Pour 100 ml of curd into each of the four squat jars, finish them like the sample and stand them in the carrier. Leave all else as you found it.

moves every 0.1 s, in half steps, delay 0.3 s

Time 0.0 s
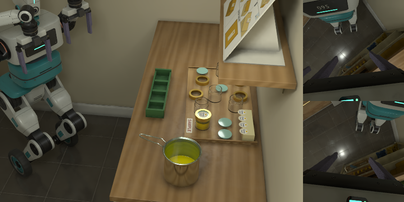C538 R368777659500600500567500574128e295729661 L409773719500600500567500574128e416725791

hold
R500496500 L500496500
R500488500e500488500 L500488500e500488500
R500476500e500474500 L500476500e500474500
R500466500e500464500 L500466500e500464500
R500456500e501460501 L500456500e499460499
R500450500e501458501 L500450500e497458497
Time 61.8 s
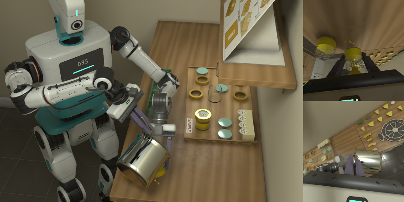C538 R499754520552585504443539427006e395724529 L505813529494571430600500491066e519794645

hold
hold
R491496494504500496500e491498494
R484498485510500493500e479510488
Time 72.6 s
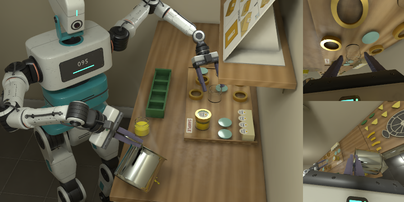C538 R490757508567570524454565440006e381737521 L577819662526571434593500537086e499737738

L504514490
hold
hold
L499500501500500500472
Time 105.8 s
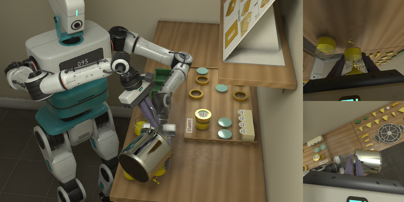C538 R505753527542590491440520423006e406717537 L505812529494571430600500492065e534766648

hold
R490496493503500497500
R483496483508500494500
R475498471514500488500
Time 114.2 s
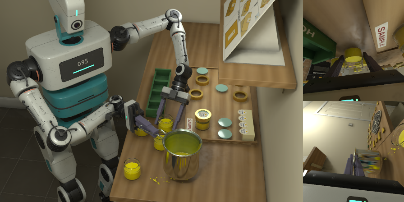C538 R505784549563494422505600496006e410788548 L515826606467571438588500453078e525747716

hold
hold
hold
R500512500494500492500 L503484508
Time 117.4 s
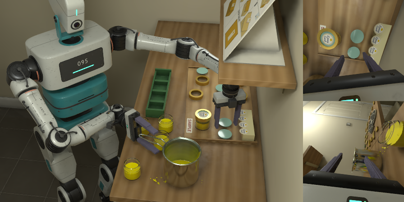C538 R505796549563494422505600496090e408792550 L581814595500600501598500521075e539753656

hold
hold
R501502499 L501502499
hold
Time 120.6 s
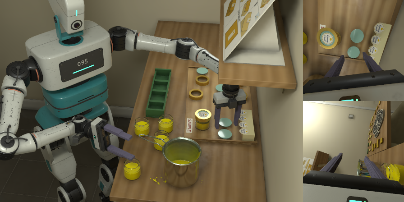C538 R480783528583494445506600498090e363773524 L581814594500600500598500521075e539753656

hold
hold
R501502499499500501500
R504502501496498504500
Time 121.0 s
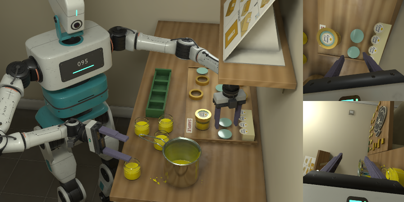C538 R479782526585494448506600498090e358771524 L581814594500600500598500521075e539753656

R507506501490494507500
R511510503482490513500e490498502
R516514504473488519500e484502502
R517518505469484523500e480502503
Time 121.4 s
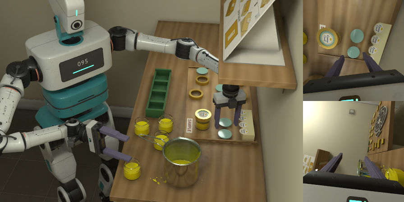C538 R480784526587495451501600492090e358770523 L581814594500600500598500521075e539753656

R516524507462478528500e473500505
R513528510455474529500e470498505
R509532511450472529500e470496505
R504534513447468529500e469496506
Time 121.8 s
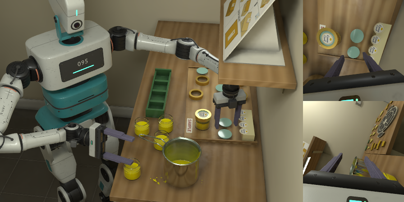C538 R484787528593500462488595470090e354770524 L581814594500600500598500521075e539753656

R495538511445466528500e466494506
R485540513445462525500e465496508
R478538515445460522500e466496509
R472536515445460519500e469494509
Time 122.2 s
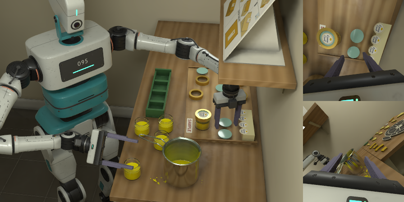C538 R484796530598512486482566427090e347770526 L581814594500600500598500521075e539753656

R465534513448460516500
R459534513452460512500
R458528512459464508500e475496509
R459524511466468506500
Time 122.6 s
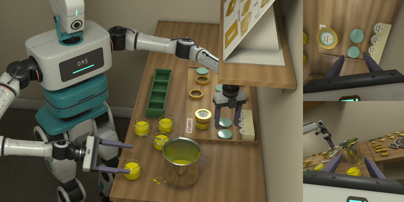C538 R478803533597523506498534406090e340768527 L581814594500600500598500521075e539753656

R463516509470472505500
R469516506477476503500
R477510503484484502500
R486506503492492500500
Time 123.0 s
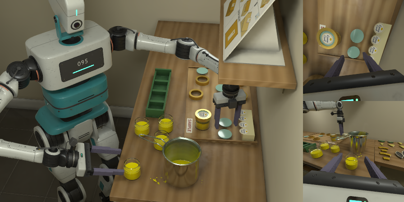C538 R468809535592532524523505403090e335767529 L581814594500600500598500521075e539753656

R494502503497496500500
R500500500
hold
hold
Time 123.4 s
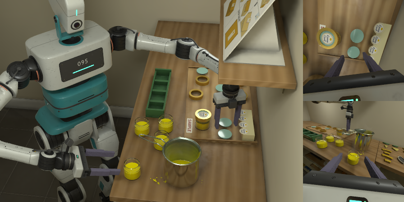C538 R465810536590534527529500404090e333767530 L581814594500600500598500521075e539753656

R507514501 L500516500
R517532503 L501534501
R526546502 L501546501
R530552504 L501550501
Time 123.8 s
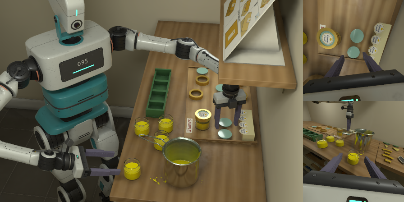C538 R466811536590534528529500404090e334768530 L581815594500600500598500521075e539753656

R534546505 L501542501
R537534508 L501530501499500501477
R540524511 L499516501
R540518511e539508491
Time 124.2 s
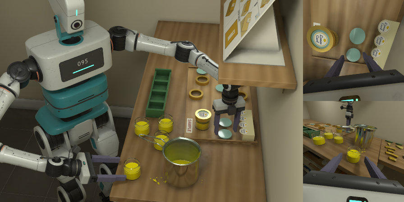C538 R473821537590534528530500404090e341776530 L582825595500600500598500521075e538758656

R536512509
R528510508
R517506505
hold
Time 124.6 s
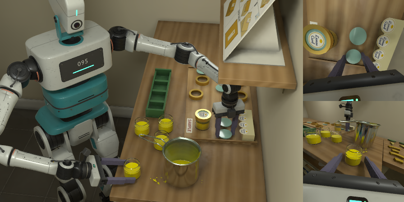C538 R481825539590534528530500404090e350779528 L581828595500600500598500521060e538759656

hold
R499500501500500500464
hold
hold
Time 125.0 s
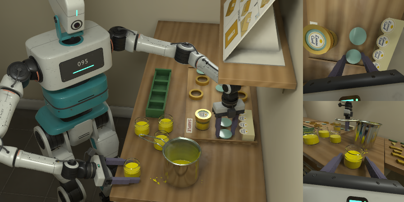C538 R484826540590534528529500404090e352779528 L581827595500600500598500521060e538759656

hold
hold
hold
hold
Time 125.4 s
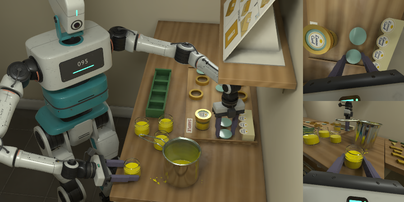C538 R484826540590534528529500404067e352779528 L581827595500600500598500521060e538759656

hold
hold
hold
hold
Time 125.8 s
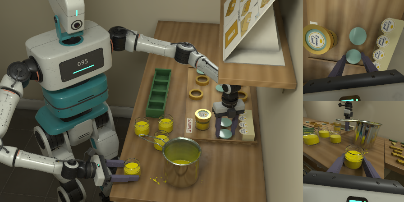C538 R484826540590534528529500404066e352779528 L581827595500600500598500521060e538759656

hold
hold
hold
hold
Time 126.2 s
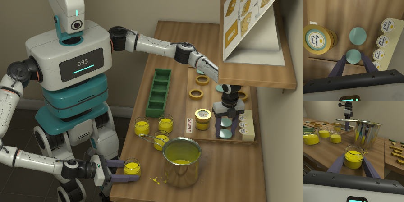C538 R484826540590534528529500404066e352779528 L581827595500600500598500521060e538759656

L499482499
L491462494
L469444484
L446436470e503474503
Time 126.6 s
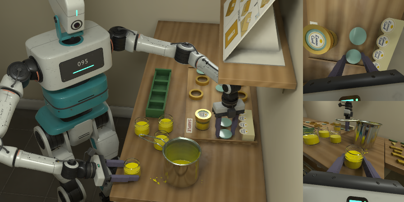C538 R484826540590534528529500404066e352779528 L581826595500600500598500521060e538758656

L433436463e501474496
L424440460e498482490
L423442459e497482483
L424442458e495480473
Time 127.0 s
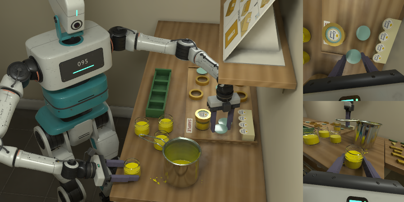C538 R484826540590534528529500404066e352779528 L571813589500600500598500521060e539753656

L423442456e492482465
L423442459e492478465
L423442459e489474462
L423444459e487458462
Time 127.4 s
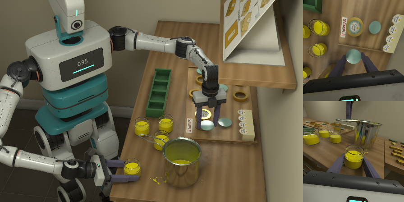C538 R484826540590534528529500404066e352779528 L552798578500600500598500521060e538749651

L421450455e482446458
L417460453e479458458
L413478452500500500500e477478452
L411494451e474492450
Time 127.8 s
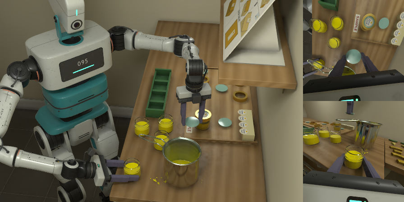C538 R484826540590534528529500404066e352779528 L534787569500600500598500521060e535740642

L410500449e469496445
L409500451
L409502451
L409502448
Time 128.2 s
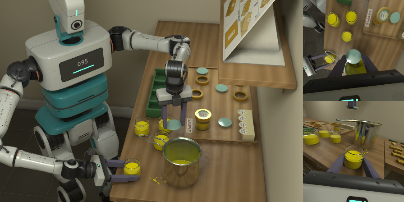C538 R483826540590534528529500404066e352779528 L517785559500600500598500521060e529737631

L409504448
L411512451
L424536458e455510457
L439562466e465520467
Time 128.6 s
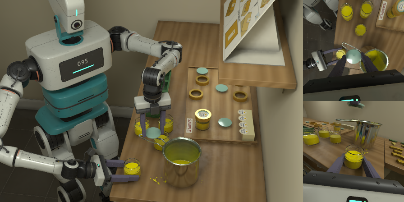C538 R484826540590534528529500404066e352779528 L496785548500600501598500521060e518737617

L456574477
L469574484
L484560490
L496544496
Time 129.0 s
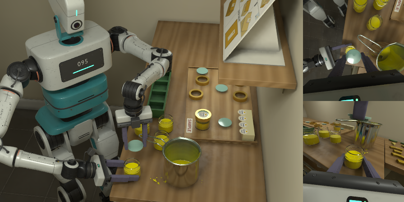C538 R483826540590534528529500404066e352779528 L482797540500600501598500521060e510741609

L500522500
hold
hold
hold
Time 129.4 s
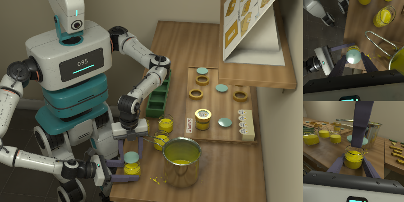C538 R483826540590534528529500404066e352779528 L480807539500600500598500521060e509747608

hold
hold
hold
L500510500
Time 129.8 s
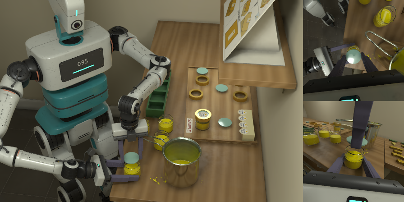C538 R483826540590534528529500404066e352779528 L480807539500600500598500521060e509747608

L499522501
L499524501
L499522501
L500520500
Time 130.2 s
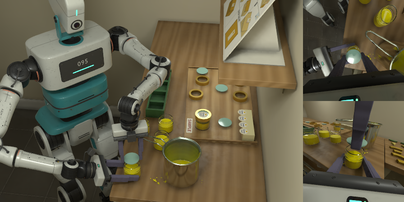C538 R483826540590534528529500404066e352779528 L480810539500600500598500521060e509748608

L500516500500500500516
hold
hold
hold
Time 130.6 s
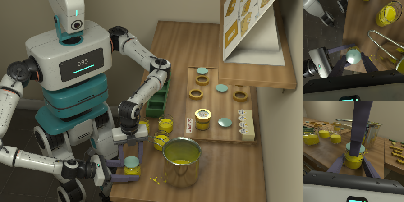C538 R483826540590534528529500404066e352779528 L480814539500600500598500521060e509750608

hold
hold
hold
hold
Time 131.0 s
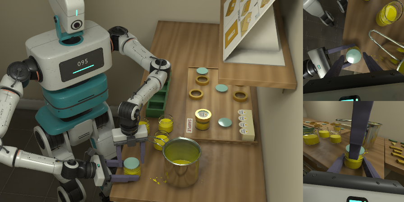C538 R483826540590534528529500404066e352779528 L480814539500600500598500521076e509750608

hold
hold
hold
L503484500500500500460
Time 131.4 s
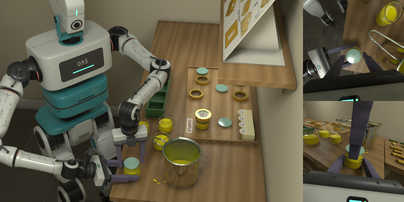C538 R483826540590534528529500404066e352779528 L480814539500600500598500521076e509750608

L506462503499500499460
L516436507500502497460
L529418514501502496500e509450506
L541414518501504493460e513448512
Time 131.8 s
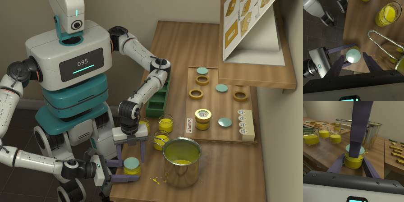C538 R483826540590534528529500404066e352779528 L481808540501600500598499521076e510749609

L553422523501504490500e517454519
L568448533501506487500e530468532
L588472541501506484500e540478542
L597486544503506483500
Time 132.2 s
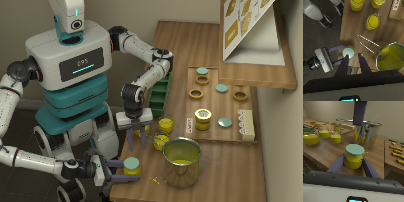C538 R483826540590534528529500404066e352779528 L491791544507600500598493518036e513738612

L597488544503508483500
L596486542503508483500e536472555
L596488542501506484500e534468557
L596490545500506483500
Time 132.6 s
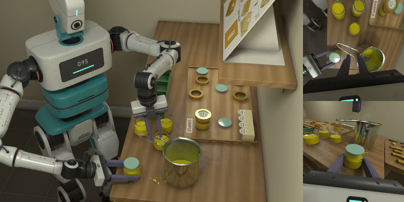C538 R483826540590534528529500404066e352779528 L512787554519598500597481512026e522735622

L597494544501508482500
L596504542503508483500
L591516541503506483500
L590530539501506484500e524508550
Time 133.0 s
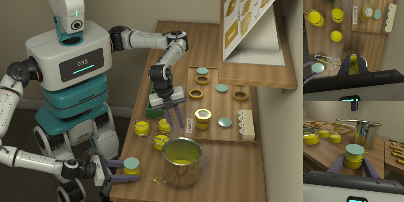C538 R483826540590534528529500404066e352779528 L534785563532595499595468507026e530731635

L587538539501506484500
L587540539501506484500
L587542539501506484500
L586542538500506483500
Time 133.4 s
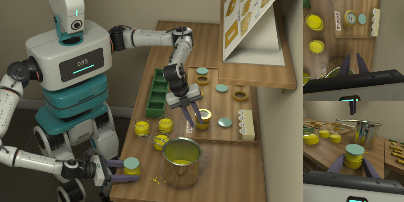C538 R483826540590534528529500404066e352779528 L551791571542591498591458503026e535733646

L586542538500506483500
L586540538501508484500
L586540538501506484500
L586540538501506484500
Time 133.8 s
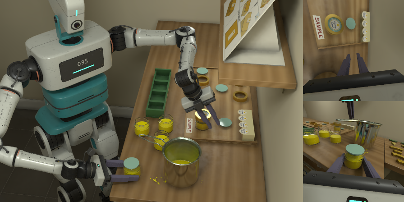C538 R483826540590534528529500404066e352779528 L573802581553584496584446497026e539739657

L580538535500506486500
L563528527500504489500
L541518518500504492500
L521508510
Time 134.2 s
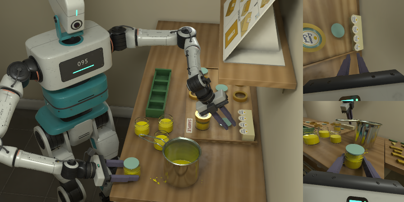C538 R483826540590534528529500404066e352779528 L589810588561579495579439493026e540745666

hold
hold
hold
hold
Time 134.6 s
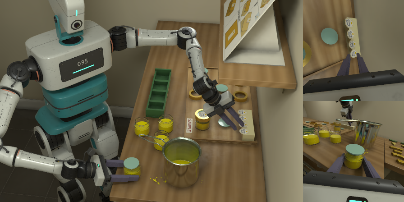C538 R483826540590534528529500404066e352779528 L595812591564577493576436492026e540746668

hold
hold
hold
hold
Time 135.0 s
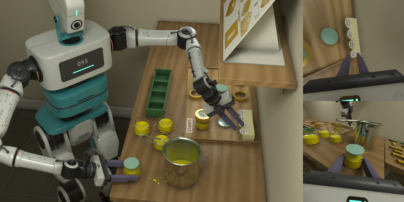C538 R483826540590534528529500404066e352779528 L595812591564577493576436492026e540746668

L507510498
L516520498
L518524498
L518524498
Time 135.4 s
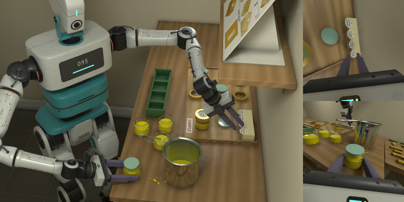C538 R483826540590534528529500404066e352779528 L595813590564577493576436492026e540746668

L516522498
L513514498
L508498500
L504486499
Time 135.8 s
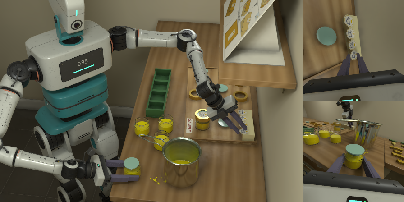C538 R483826540590534528529500404066e352779528 L600818590564577494576436492026e540749666

L506478500
L506480500
L508482500
L510482498
